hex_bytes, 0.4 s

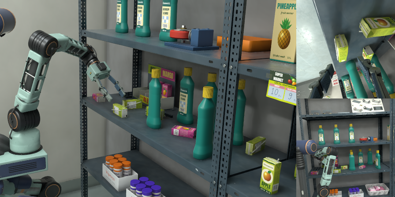R -140 439 1718, 59 64 -50, 71 -11 70, 67. Base. Camera 532, 1 25 97, 100 -3 0

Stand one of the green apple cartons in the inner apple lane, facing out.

90580291388E9387A3836800800800
